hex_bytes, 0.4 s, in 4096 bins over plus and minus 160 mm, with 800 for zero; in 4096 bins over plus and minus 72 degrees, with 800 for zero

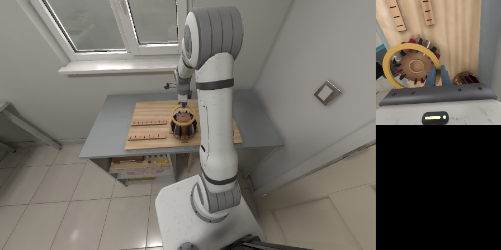R -25 565 601, -1 99 15, 4 -15 99, 12. Base. Head -20 52. Camera 760, 0 78 62, 100 0 0

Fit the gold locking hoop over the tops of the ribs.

8017EB85F800800800EAE800800800800800
